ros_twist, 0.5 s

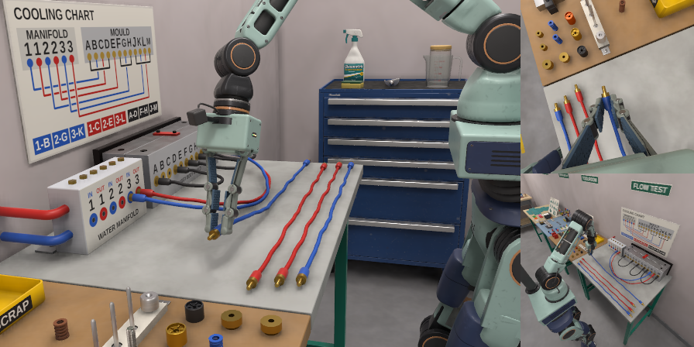R 488 327 82, 4 34 -94, 99 -11 0, 16. Base. Camera 185 1081 398, 28 -92 -28, -96 -28 -3

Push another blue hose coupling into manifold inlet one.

twist: {linear: {x: 0.134, y: -0.007, z: 0.058}, angular: {x: -0.03, y: -0.01, z: -1.00}}
gripper: {position: 0.000}
cmd_vel: {linear: {x: 0.000, y: 0.000}, angular: {z: 0.000}}
